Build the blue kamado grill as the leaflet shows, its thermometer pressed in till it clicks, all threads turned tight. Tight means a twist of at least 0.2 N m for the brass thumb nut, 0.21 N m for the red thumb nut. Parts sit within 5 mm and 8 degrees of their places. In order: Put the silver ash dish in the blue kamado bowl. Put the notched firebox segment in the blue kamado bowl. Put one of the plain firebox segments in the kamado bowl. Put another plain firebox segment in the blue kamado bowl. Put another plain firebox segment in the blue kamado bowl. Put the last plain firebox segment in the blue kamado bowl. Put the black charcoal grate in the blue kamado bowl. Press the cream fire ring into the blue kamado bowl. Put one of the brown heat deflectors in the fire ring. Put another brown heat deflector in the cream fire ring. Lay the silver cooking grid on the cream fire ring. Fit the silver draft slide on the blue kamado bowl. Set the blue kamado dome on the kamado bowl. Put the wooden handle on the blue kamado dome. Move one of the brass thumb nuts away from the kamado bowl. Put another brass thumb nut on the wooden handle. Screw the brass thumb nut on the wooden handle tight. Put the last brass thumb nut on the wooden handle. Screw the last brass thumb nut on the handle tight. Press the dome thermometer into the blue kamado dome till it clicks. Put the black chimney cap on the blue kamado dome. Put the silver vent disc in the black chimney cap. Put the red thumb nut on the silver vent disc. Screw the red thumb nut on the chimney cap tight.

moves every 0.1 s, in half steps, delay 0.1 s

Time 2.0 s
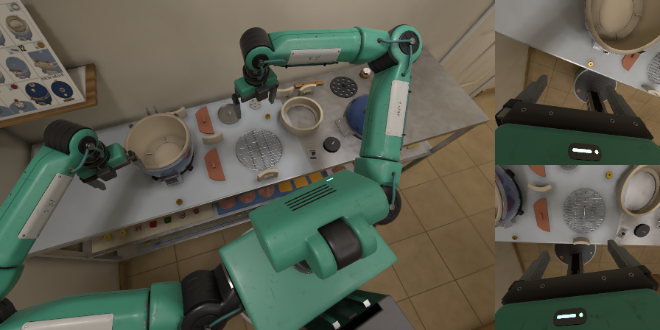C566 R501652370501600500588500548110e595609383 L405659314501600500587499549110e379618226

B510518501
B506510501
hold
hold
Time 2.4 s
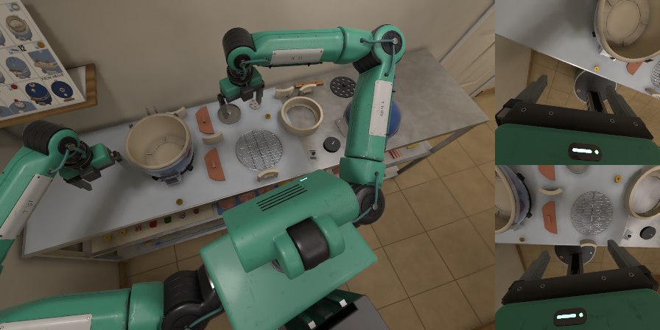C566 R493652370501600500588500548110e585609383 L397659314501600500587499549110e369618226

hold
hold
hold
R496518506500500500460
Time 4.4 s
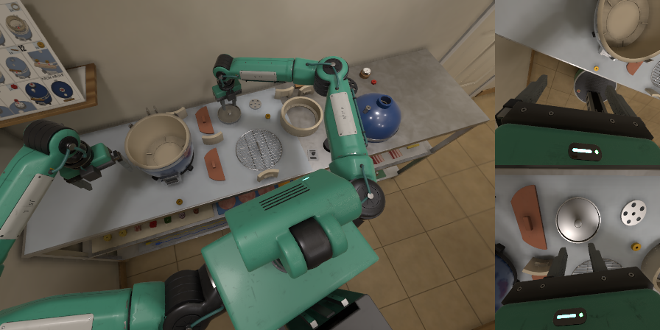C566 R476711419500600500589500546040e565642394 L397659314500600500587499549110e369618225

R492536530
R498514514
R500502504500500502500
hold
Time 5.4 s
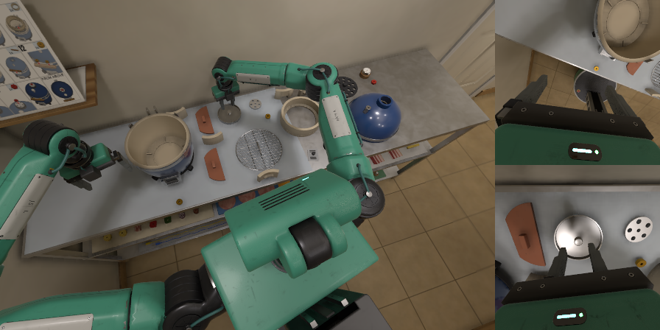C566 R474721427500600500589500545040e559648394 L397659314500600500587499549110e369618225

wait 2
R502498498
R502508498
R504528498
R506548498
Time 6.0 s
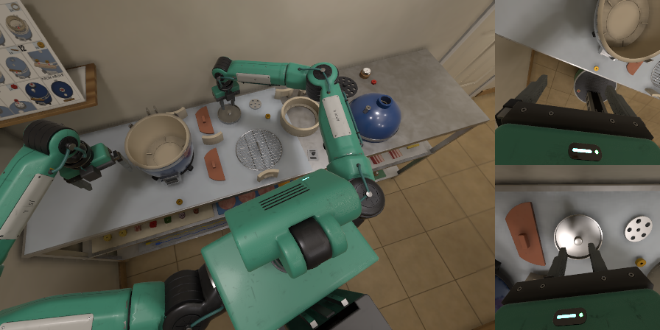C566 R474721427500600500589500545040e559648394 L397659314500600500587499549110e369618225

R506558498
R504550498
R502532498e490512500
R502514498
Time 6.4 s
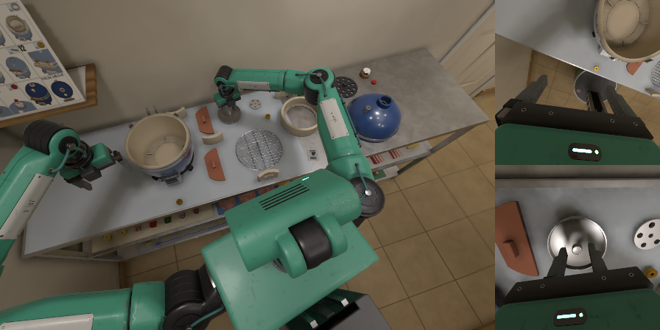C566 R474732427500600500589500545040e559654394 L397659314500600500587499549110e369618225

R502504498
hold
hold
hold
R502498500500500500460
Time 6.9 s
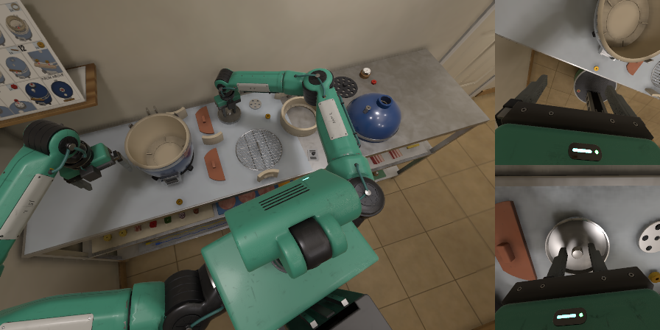C566 R474734427500600500589500545040e558654394 L397659314500600500587499549110e369618225

hold
hold
hold
R502488498
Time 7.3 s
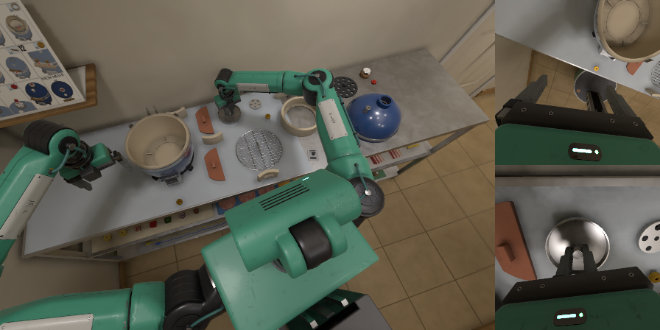C566 R474734427500600500589500545018e558654394 L397659314500600500587499549110e369618225

R500472494
R490446486
R478418474
R468400464
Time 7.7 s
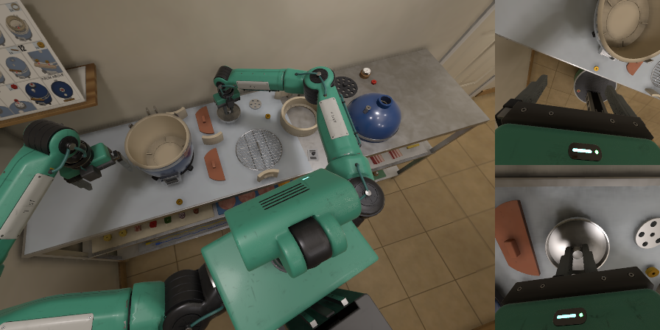C566 R473729426500600500589500545018e558651394 L397659314500600500587499549110e369618225

R463396462
R463398460
R463398462
R461402461
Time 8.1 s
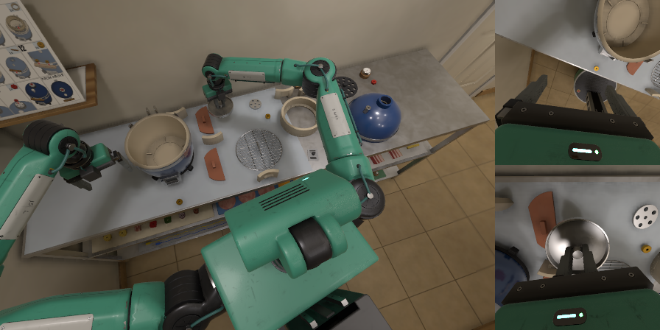C566 R465708418500600500589500545018e554641392 L397659314500600500587499549110e369618225

R457412455e458456483
R451424451e452458479
R447436447
R441450441
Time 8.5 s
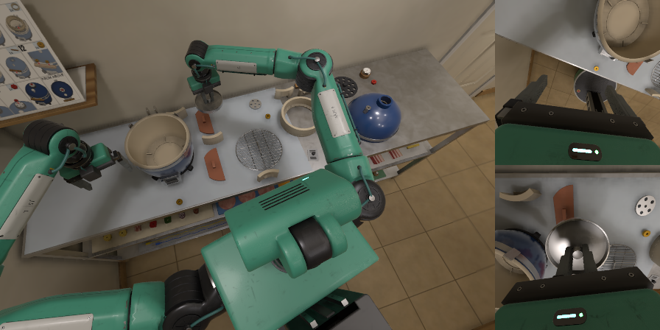C566 R455689409500600500589500545018e547631389 L397659314500600500587499549110e369618225

R435462437
R431474431
R427486427
R423494423
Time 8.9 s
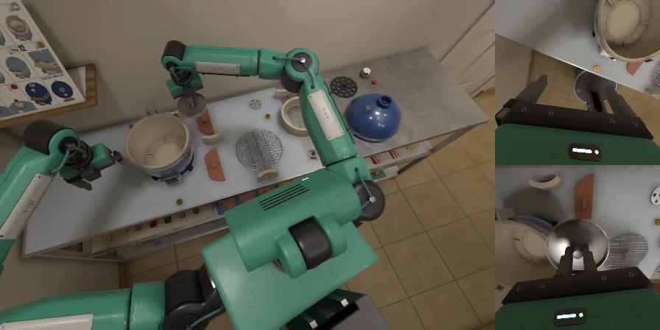C566 R443681398501600500589500545018e534627383 L397659314500600500587499549110e369618226

R421498421
R425502427
R433506433
R441514439
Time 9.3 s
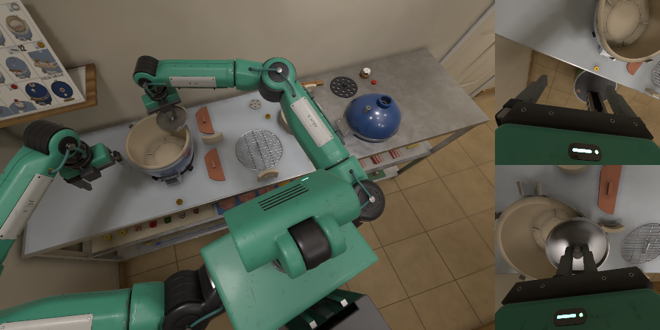C566 R424681380501600500589499545018e517627374 L397659314500600500587499549110e369618226

R443526443
R455550457e450530465
R474582472e468542482
R490584488 L504498500
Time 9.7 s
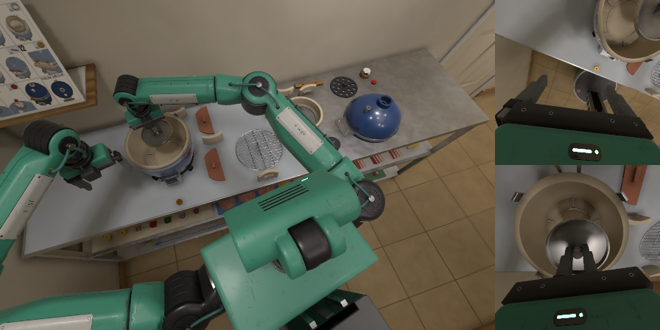C566 R412685369501600500589500545018e505631366 L397659314500600500587499549110e369618226

R500562496
R504532500
R504512500
hold
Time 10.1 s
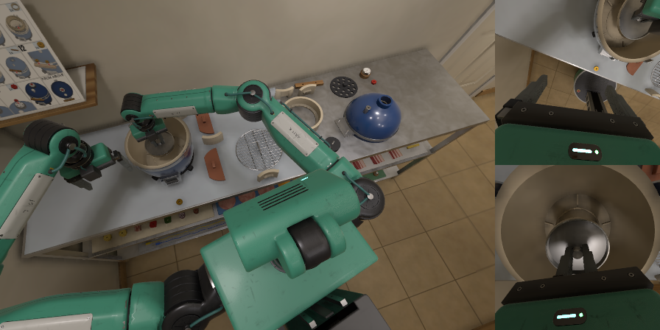C566 R410701366500600500589500545018e503638366 L397659314500600500587499549110e369618226

hold
hold
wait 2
R506496500
hold
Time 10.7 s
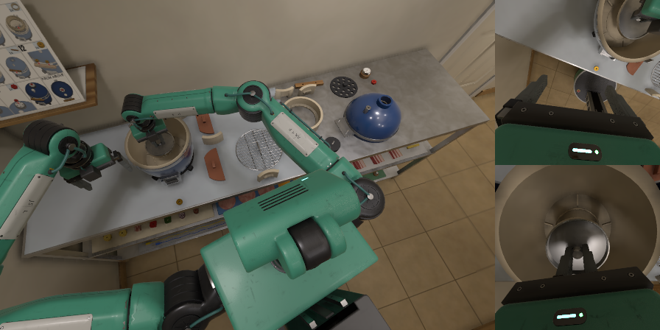C566 R410702366500600500589500545018e503639366 L397659314500600500587499549110e369618226

hold
hold
R502510498
R502526498
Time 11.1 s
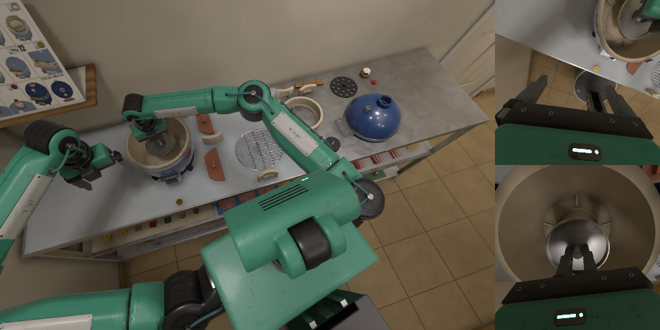C566 R410702367500600500589500545018e503639366 L397659314500600500587499549110e369618226

R502542500
R504548500
R502552500
R502552500
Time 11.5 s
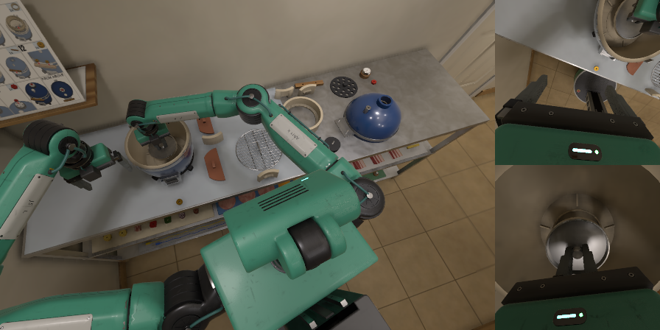C566 R410710367500600500589500545018e503643366 L397659314500600500587499549110e369618226

R502548500
R504542500
R504532498
R502524498
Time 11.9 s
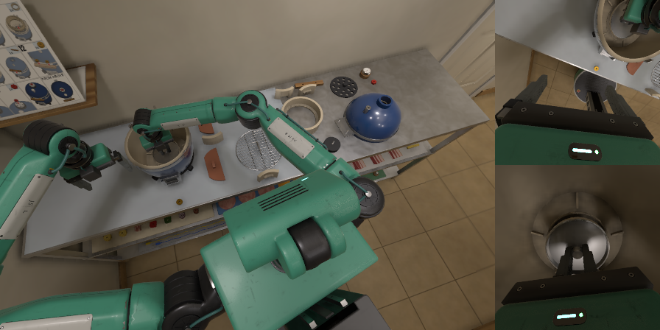C566 R410721367500600500589500545018e502649366 L397659314500600500587499549110e369618226

R502512500
hold
hold
hold
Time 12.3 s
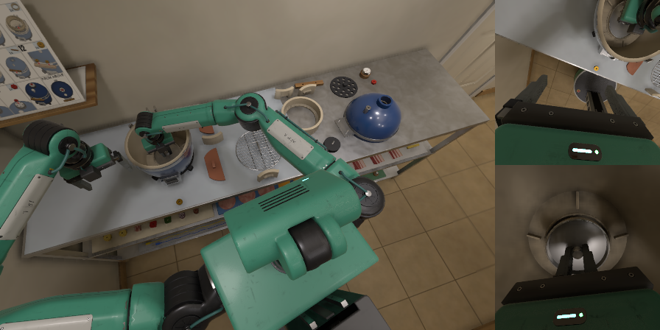C566 R410724367500600500589500545018e501651366 L397659314500600501587499549110e369618226

R502498500
hold
hold
hold
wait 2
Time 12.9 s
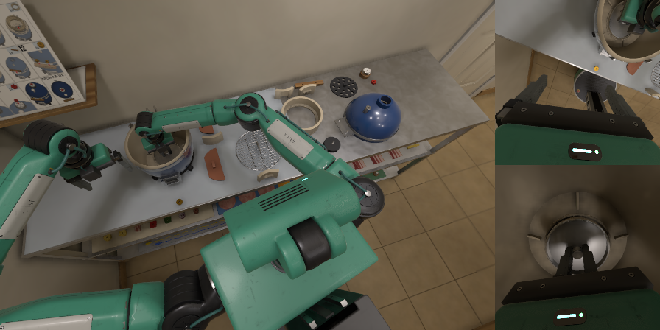C566 R410724367500600500589500545018e501651366 L397659314500600500587499549110e369618226

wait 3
R502498500500500500521
hold
hold
R504498498
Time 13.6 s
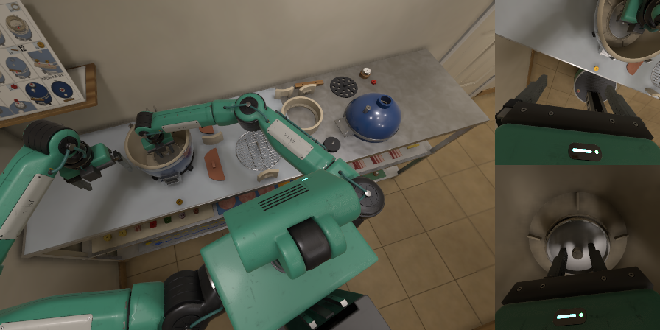C566 R409724367500600500589500545039e501651366 L397659314500600500587499549110e369618226

R504490498
R504476498
R504452498500504500500
R504426498500512500500
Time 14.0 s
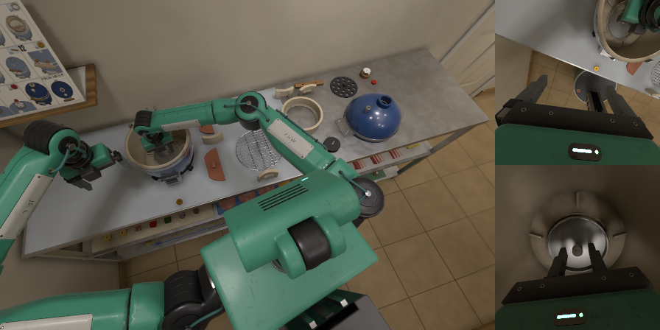C566 R410721367501600500589500545039e502650366 L397659314500600500587499549110e369618226

R504404498500520502500
R504394498500524502500
R514398506500528500500
R528408516500532500500
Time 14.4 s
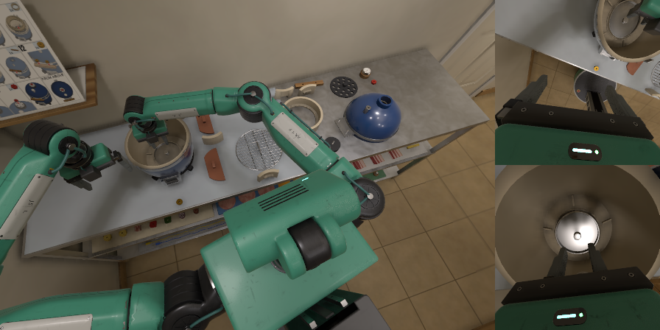C566 R410704366500600500594500534039e503640367 L397659314500600500587499549110e369618226

R542426523500532500500
R552448531500528500500
R562468537500526500500
R571478543500526500500
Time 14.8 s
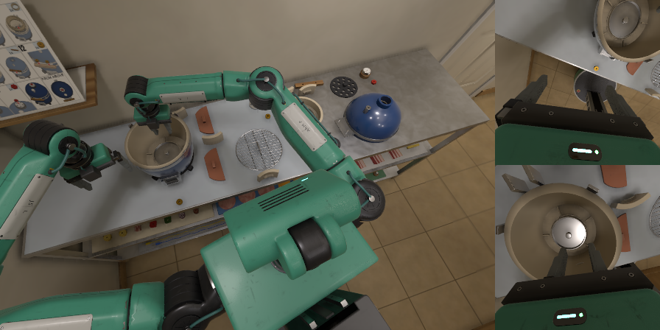C566 R419688372500600501600500509039e511630371 L397659314500600500587499549110e369618226

R579488549498528500500e569482539
R587494555498528500500e577488541
R593496557500528500500e581490539
R595498557500528500500
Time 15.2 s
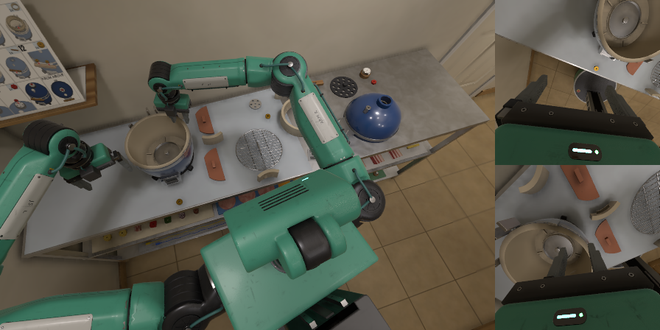C566 R436686383499600500599501488039e527626380 L397659314501600500587499549110e369618226

R595498559500528498500
R593498559500530498500
R593498557500530500500
R593498557500528500500
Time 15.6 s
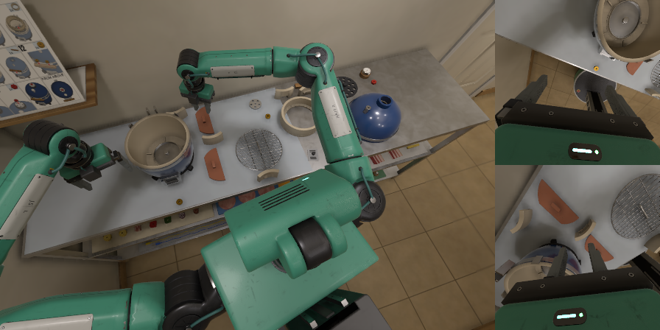C566 R455686396500600500594500467039e546625387 L397659314501600500587499549110e369618226

R595498559500528500500
R595498559500528500500e576498509
R593498559500528500500
R593498557500528500500
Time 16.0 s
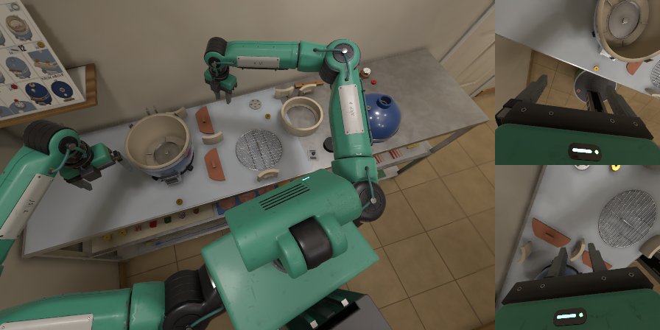C566 R475685409500600500585501448039e565625390 L397659314501600500587499549110e369618225

R593502557500530500500
R591506557500530500500
R589514557500528500500e558510497
R589520555500528498500
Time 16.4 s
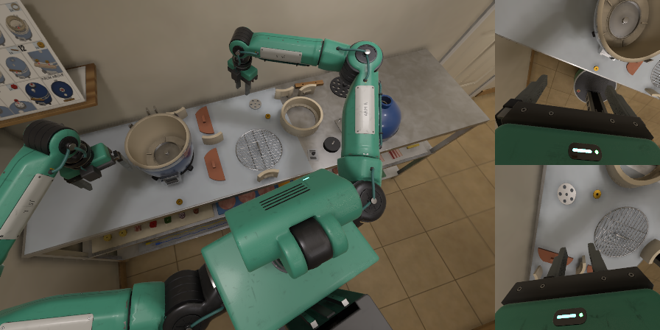C566 R494687421499600500572501431039e581627390 L397659314500600500587499549110e369618225

R587526553500528500500
R585532553500528500500
R583540553500530500500
R581544551500530500500
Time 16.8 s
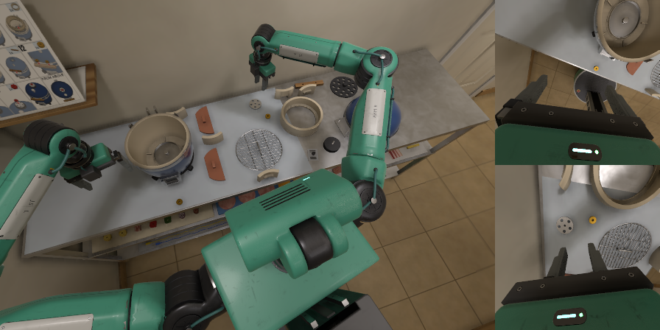C566 R511692432500600500558500419039e594630389 L397659314500600500587499549110e369618226

R581548551500528500500e536522494
R581552549500528500500
R579552549502528500500
R579552549502528500500
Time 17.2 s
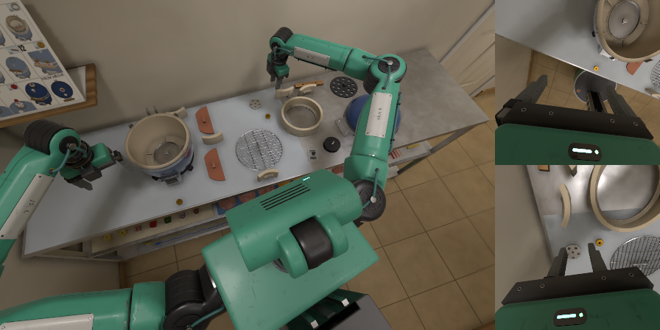C566 R530704444499600500537500407039e603636388 L397659314500600500587499549110e369618226

R567544543500524500500
R548530529500518500500
R524516514502510500500
R510504504
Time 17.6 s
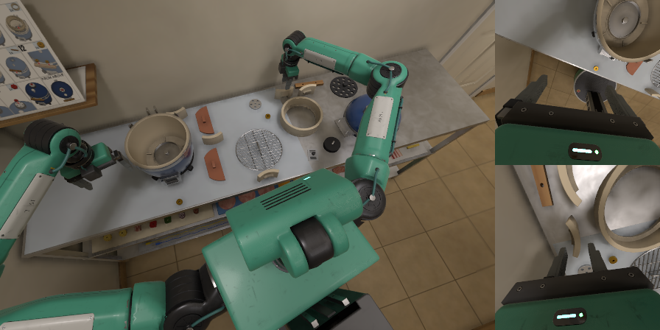C566 R543713453499600500521500402039e607641387 L397659314500600500587499549110e369618226

hold
hold
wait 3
R496498496
hold
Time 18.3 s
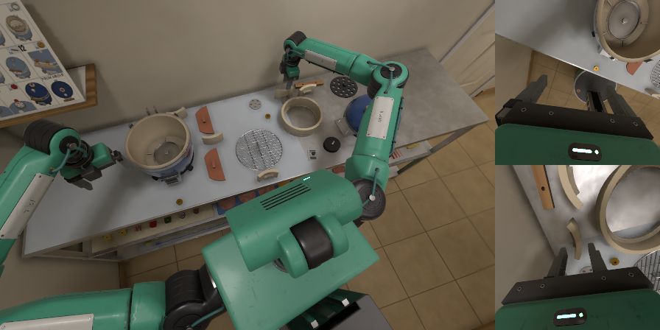C566 R543713453499600501521501402039e608641387 L397659314500600500587499549110e369618226

hold
hold
R500514496500500500494
R500532494
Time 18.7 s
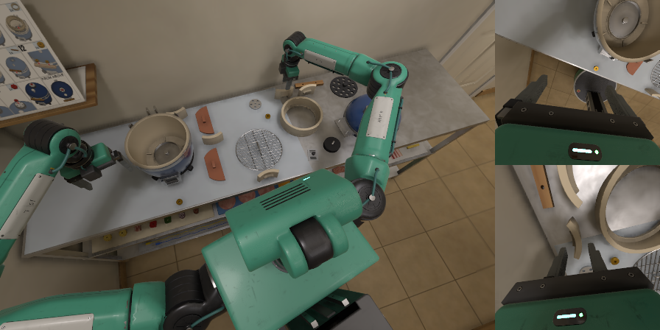C566 R543714453499600501521501402039e608641387 L397659314500600500587499549110e369618226

R500544496498502500500e486510506
R500542498e486512506
R500532498
R502520498
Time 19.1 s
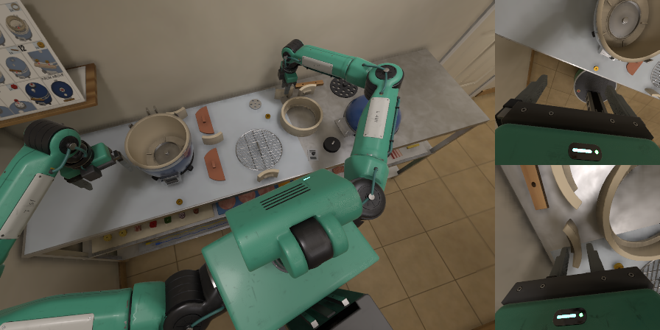C566 R542723452500600499520500402033e606644388 L397659314500600500587499549110e369618226

R502506498
hold
hold
hold
R500498498502500500466
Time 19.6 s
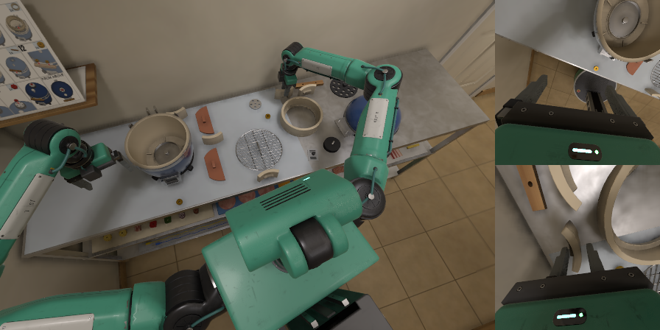C566 R543725452500600500520500402033e606645388 L397659314500600500587499549110e369618226

hold
hold
hold
R500490496
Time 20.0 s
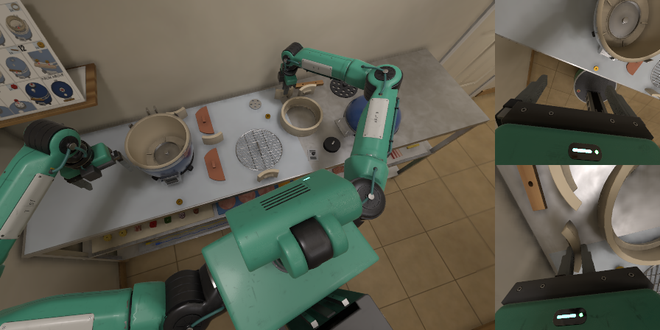C566 R543725452500600500520501402014e607645388 L397659314500600500587499549110e369618226

R496476494498500500500
R482454484
R462432469
R447420455502498500500
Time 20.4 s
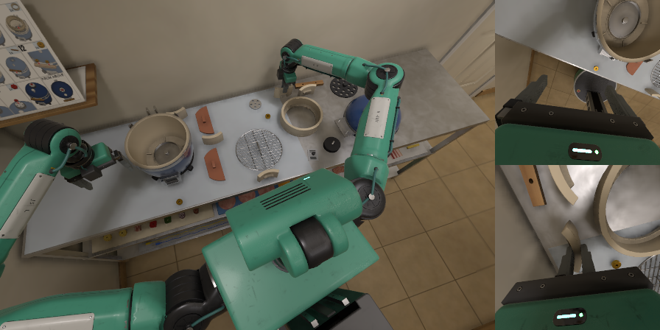C566 R540719450500600499520500402014e607643388 L397659314500600500587500549110e369618226

R441416449
R441418449500498500500e476460502
R441418451
R441418453498498500500
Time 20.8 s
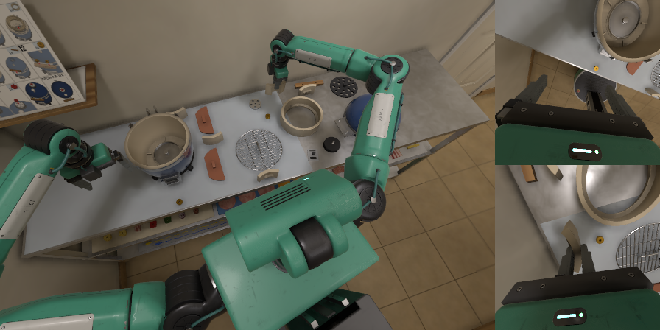C566 R527701440500600500521500402014e605636387 L397659314500600500587499549110e369618226

R441420451
R441422449500498500500
R439426447
R437436447500498500500e454462501
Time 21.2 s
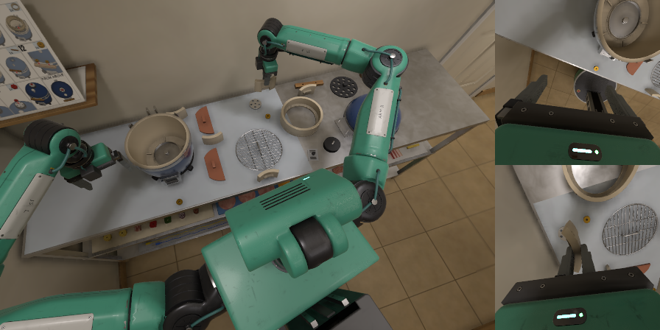C566 R514685429500600500522500403014e599628387 L397659314500600500587499549110e369618226

R435444445500498500500e450464501
R431452443e446470501
R429462439500498500500e442474501
R425472437e438478501
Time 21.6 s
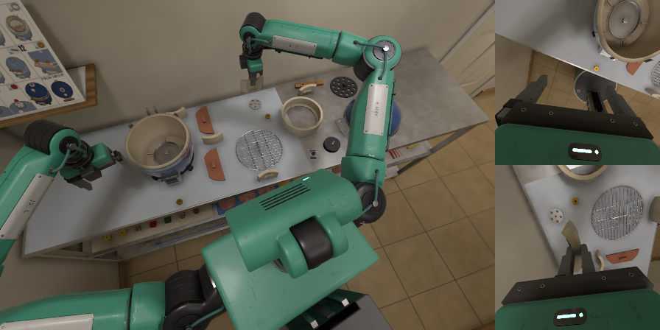C566 R499674418500600500523500403014e589620387 L397659314500600500587499549110e369618226

R423480435e434482501
R419488433500498500500e430484499
R419494433e426486497
R417498431e422490495
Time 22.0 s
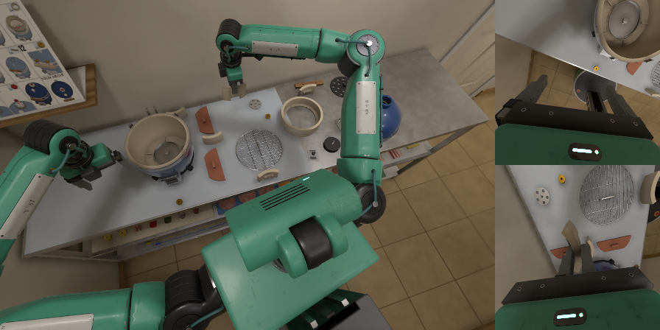C566 R482671404501600500525500403014e576615387 L397659314500600500587499549110e369618226

R417498431500498502500e420492493
R417498431e418492489
R419498431e416494485
R419498431500498500500e412496481
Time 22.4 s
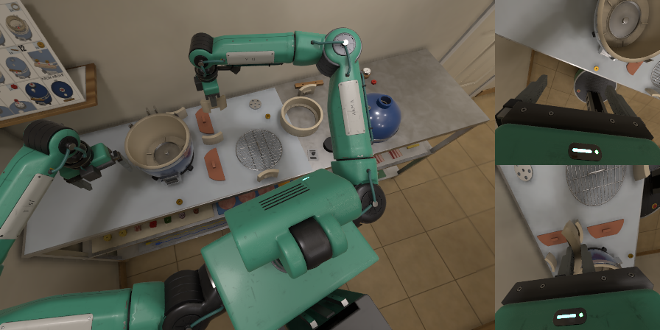C566 R464671389500600500525500403014e559613385 L397659314500600500587499549110e369618226

R417496431e412496475
R417498429
R419498431500498502500
R419498433
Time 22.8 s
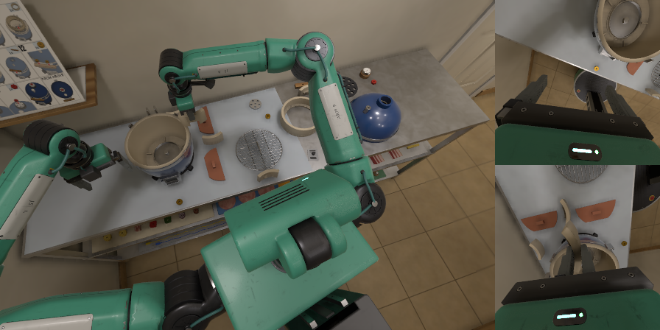C566 R447671377501600500526500403014e541611380 L397659314500600500587499549110e369618226

R421498433500498500500
R425500435
R431504439
R437512445500498502500
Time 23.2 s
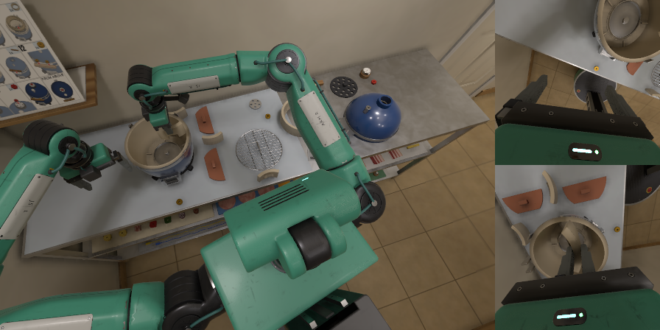C566 R428671361501600500528500404014e522613371 L397659314500600500587499549110e369618226

R441520449
R451540459e446526467
R468570472e458536481
R484578486502498500500
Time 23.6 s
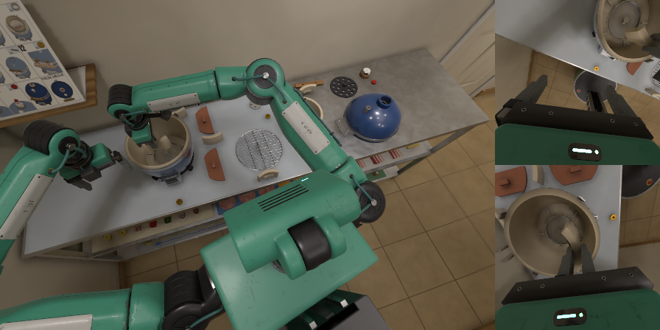C566 R415679351500600500529500404014e509617363 L397659314500600500587499549110e369618226

R498560496
R504530500
R504510500
hold
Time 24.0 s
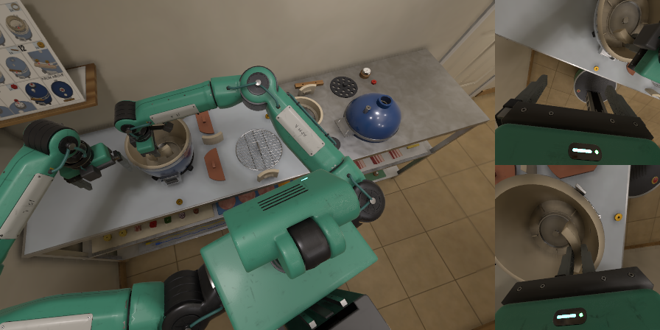C566 R414690350501600500529500404014e506623363 L397659314500600500587499549110e369618226

R502496498
hold
hold
R506496500
R508496502
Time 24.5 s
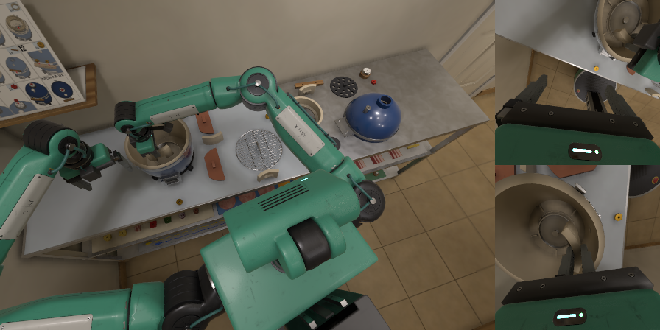C566 R414690350501600501529500404014e506623363 L397659314500600500587499549110e369618226

hold
hold
hold
R504510492500500502500
